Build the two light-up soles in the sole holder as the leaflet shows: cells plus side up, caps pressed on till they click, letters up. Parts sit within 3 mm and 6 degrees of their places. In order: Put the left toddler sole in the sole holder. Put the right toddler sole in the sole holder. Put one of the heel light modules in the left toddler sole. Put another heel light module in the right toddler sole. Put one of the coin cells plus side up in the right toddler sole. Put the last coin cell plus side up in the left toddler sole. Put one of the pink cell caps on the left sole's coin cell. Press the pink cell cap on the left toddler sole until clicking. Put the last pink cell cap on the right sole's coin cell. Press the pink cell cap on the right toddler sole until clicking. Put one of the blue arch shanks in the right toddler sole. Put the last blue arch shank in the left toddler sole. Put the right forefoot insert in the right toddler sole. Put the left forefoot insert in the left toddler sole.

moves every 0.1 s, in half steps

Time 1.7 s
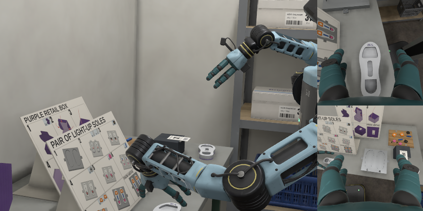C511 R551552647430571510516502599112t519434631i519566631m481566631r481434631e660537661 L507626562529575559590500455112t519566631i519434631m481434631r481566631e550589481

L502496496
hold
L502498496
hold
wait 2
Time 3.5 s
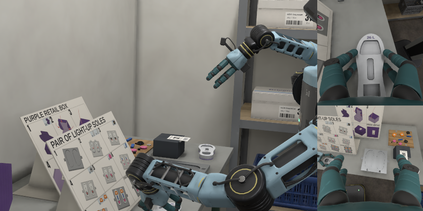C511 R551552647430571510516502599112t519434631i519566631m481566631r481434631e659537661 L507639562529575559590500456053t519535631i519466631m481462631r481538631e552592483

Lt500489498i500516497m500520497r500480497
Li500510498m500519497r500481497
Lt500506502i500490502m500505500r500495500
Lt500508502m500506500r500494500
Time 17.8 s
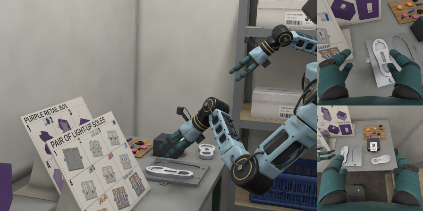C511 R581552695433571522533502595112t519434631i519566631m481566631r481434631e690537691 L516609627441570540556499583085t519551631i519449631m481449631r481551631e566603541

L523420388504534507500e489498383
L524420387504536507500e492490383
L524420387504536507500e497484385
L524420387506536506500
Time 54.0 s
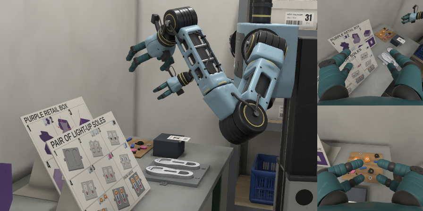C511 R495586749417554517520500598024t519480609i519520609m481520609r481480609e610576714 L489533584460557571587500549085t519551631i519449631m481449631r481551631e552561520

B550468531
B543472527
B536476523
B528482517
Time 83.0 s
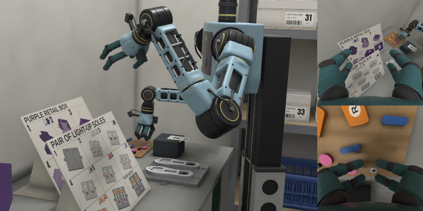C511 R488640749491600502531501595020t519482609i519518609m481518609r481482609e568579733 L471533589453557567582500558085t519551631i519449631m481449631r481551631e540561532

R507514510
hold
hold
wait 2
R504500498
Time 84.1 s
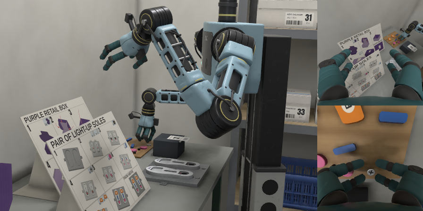C511 R489641750491600503531500595020t519482609i519518609m481518609r481482609e568579733 L471533589453557567582500558085t519551631i519449631m481449631r481551631e540561532

R504518505499498498500
R504524505
R502522504t500505500i500495500m500495500r500505500
R501516502
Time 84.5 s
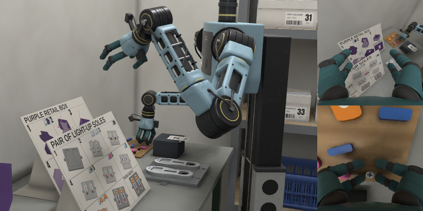C511 R489645751492600502530500595018t519483609i519517609m481517609r481483609e567580732 L471533589453557567582500558085t519551631i519449631m481449631r481551631e540561532

Rt500505500i500495500m500495500r500505500
R503504501t500505500i500495500m500495500r500505500
Rt500500499i500499499m500499499r500501499
Rt500501499i500498498m500497498r500503498
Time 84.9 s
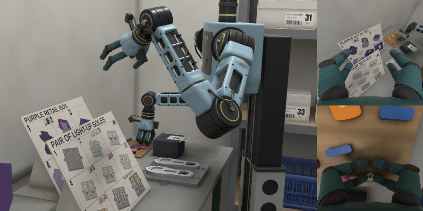C511 R489645751492600502530500595007t519489609i519512609m481513609r481487609e567580732 L471533589453557567582500558085t519551631i519449631m481449631r481551631e540561532

Rt500502499i500496498m500495498r500505498
Rt500503499
Ri500497499
hold
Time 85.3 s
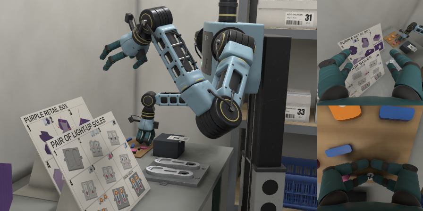C511 R489645751492600502530500595001t519491607i519508607m481513608r481487609e567580732 L471533589453557567582500558085t519551631i519449631m481449631r481551631e540561532

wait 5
R503496501
R503488501
R503480501
R502476499e506492508
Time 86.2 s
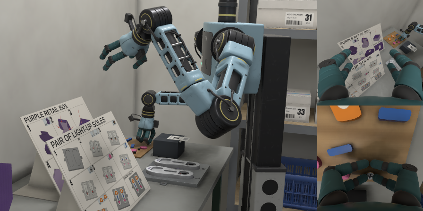C511 R489644751492600502530500595001t519491607i519508607m481513609r481487609e567580733 L471533589453557567582500558085t519551631i519449631m481449631r481551631e540561532

R502480499r500505497
hold
hold
hold
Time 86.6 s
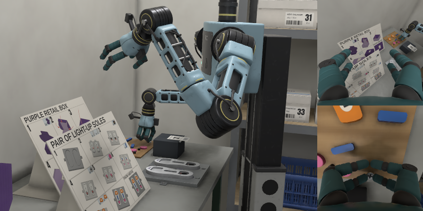C511 R489642751492600502530500595001t519491607i519508607m481513609r481487609e568579734 L471533589453557567582500558085t519551631i519449631m481449631r481551631e540561532

hold
hold
R494486492
R482472482
R474458468500498500500
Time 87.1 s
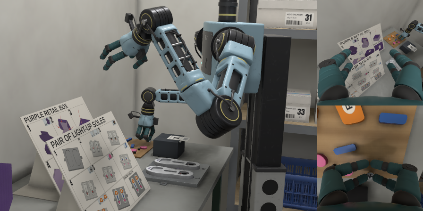C511 R488640750492600502530500595001t519491607i519508607m481513609r481487609e567579734 L471532589453557567582500558085t519551631i519449631m481449631r481551631e540561532

R469452459499496498500
R474448450
R482448444499494498500
R492448442499494498500
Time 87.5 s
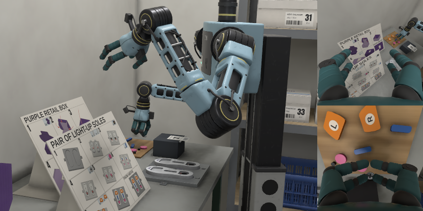C511 R483632742493600502528500596001t519491607i519508607m481512609r481487609e563580733 L471533589453557567582500558085t519551631i519449631m481449631r481551631e540561532

R502450439499494498500
R510450438497494499500
R516452437497494499500
R523456436499492498500e506502495
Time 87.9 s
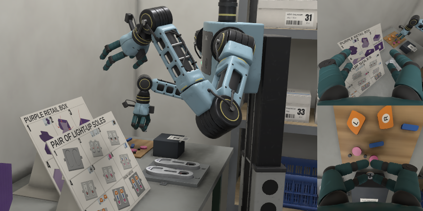C511 R484623732493600502524500597001t519491607i519508607m481512609r481487609e563581732 L471533589453557567582500558085t519551631i519449631m481449631r481551631e540561532

R527462436499494498500e509502496
R532468433499494498500
R534472433499494498500
R538478431499494498500
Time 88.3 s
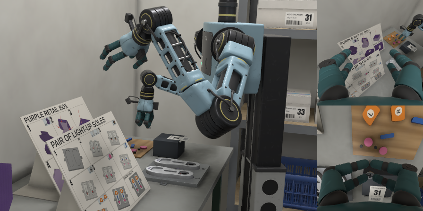C511 R489617721493600502521500598001t519491607i519508607m481512609r481487609e566581730 L471533589453557567582500558085t519551631i519449631m481449631r481551631e540561532

R538484431499494498500
R540492430497494499500
R540498430497494499500
R541506432500494500500
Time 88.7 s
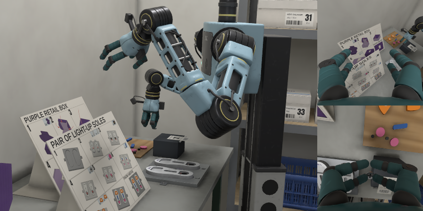C511 R495616709494600501517500598001t519491607i519508607m481512609r481487609e569581727 L471533589453557567582500558085t519551631i519449631m481449631r481551631e540561532

R541510432500494500500
R541516432
R541520434498496501500e526494490
R542526435498496501500t500501500i500499500m500496498r500503498e527492492
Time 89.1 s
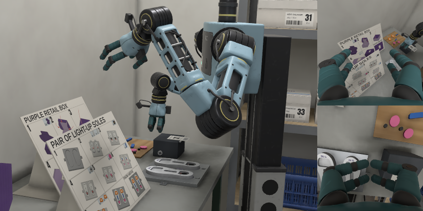C511 R501618698494600501515499599001t519491607i519508607m481509607r481491607e574581724 L471533589453557567582500558085t519551631i519449631m481449631r481551631e540561532

R544528439499494503500m500498499
R545530441t500499501i500501501m500501501r500499501
R546532443498494501500t500499502i500502503m500502503r500498503
R549534445i500502502m500502502
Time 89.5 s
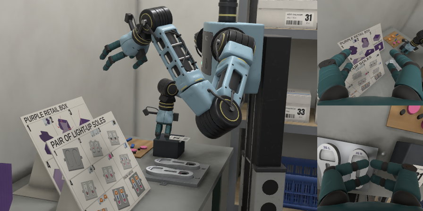C511 R508623687493600501512500599001t519491608i519508607m481508608r481491607e579580723 L471533589453557567582500558085t519551631i519449631m481449631r481551631e540561532

R550536447498496501500r500499502
R554536450501496502500
R555536454501494502500
R557536457
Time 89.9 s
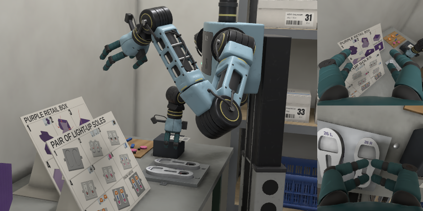C511 R517629679492600502509499600003t519490609i519509609m481509609r481490609e584577721 L471533589453557567582500558085t519551631i519449631m481449631r481551631e540561532

R559538461498496501500e529480504
R558536463498496501500
R554536470498496501500
R547534478498496501500
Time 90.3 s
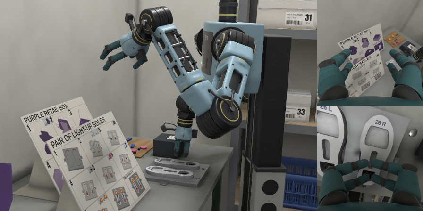C511 R526635672491600501507499600003t519490609i519509609m481509609r481490609e588574721 L471533589453557567582500558085t519551631i519449631m481449631r481551631e540561532

R537532485
R524522491
hold
hold
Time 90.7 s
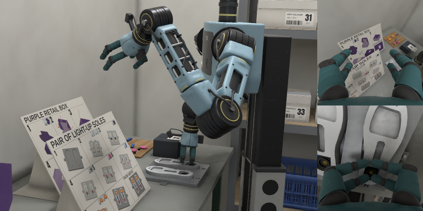C511 R531640670491600501506500600003t519490609i519509609m481509609r481490609e591573721 L472533589453557567582500558085t519551631i519449631m481449631r481551631e540561532

hold
R501500502
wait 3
R500500504
hold
hold
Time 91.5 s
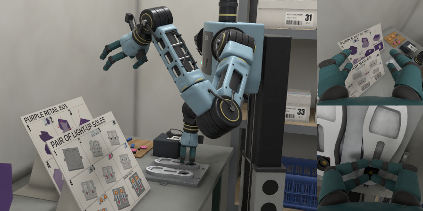C511 R531640670491600500506500600003t519490609i519509609m481509609r481490609e591573721 L471533589453557567582500558085t519551631i519449631m481449631r481551631e540561532

hold
R501488502501490497500
R501476502501478493500
R499464503500466491500
R496460506501460488500
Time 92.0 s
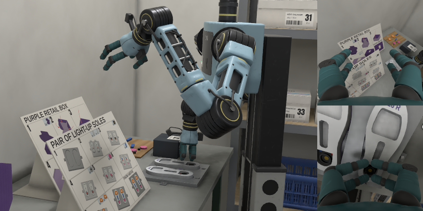C511 R531636670494600500496500600003t519490609i519509609m481509609r481490609e589574723 L472533589453557567582500558085t519551631i519449631m481449631r481551631e540561532

R494462512502458486500e461518521
R492464515502458486500
R488468521504458485500
R485474525505456487500
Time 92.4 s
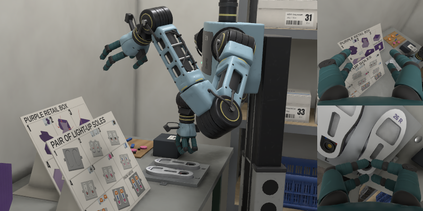C511 R530630672501600501472500596003t519490609i519509609m481509609r481490609e583576726 L471533589453557567582500558085t519551631i519449631m481449631r481551631e540561532

R482478531505456487500
R480484536506456488500
R477486540506458488500
R476490543507458488500
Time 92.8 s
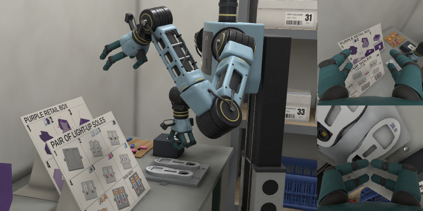C511 R526627678508600505448500586003t519490609i519509609m481509609r481490609e575578729 L471533589453557567582500558085t519551631i519449631m481449631r481551631e540561532

R476492543508458489500
R476492543510456489500
R476492543511456490500
R476490543511456490500
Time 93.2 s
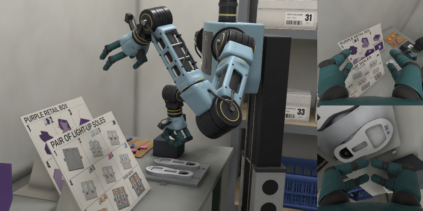C511 R522626685512599512429500570003t519490609i519509609m481509609r481490609e567579733 L471533589453557567582500558085t519551631i519449631m481449631r481551631e540561532

R477492544511458490500
R476492543511458490500e451492532
R477492544512458492500e451486537
R476492543511458495500e447480541
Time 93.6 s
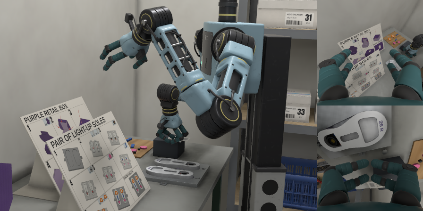C511 R518624692512597522413500550003t519490609i519509609m481509609r481490609e560578738 L471533589453557567582500558085t519551631i519449631m481449631r481551631e540561532

R481492538511462495500e452478539
R482494533509468496500e460480532
R491494522505478497500
hold
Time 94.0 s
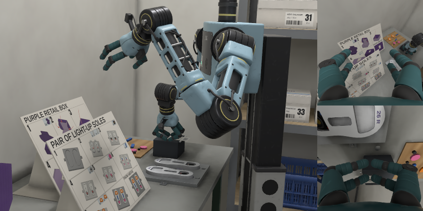C511 R514623698510595529405500532003t519490609i519509609m481509609r481490609e553574744 L471533589453557567582500558085t519551631i519449631m481449631r481551631e540561532

hold
hold
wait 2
Rt500503502i500500503m500500503r500500503
Rt500514509i500500514m500500514r500500513
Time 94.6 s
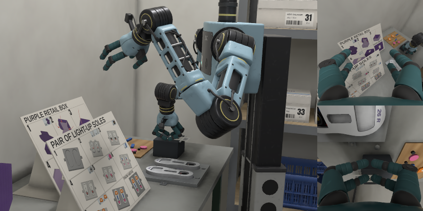C511 R514623698509595529405500530003t519491610i519509609m481509609r481490610e552574745 L471533589453557567582500558085t519551631i519449631m481449631r481551631e540561532

Rt500527513i500503525m500503525r500497525
Rt500537508i500502527m500502527r500498526
Rt500537497i500498518m500500519r500500519
Ri500492507
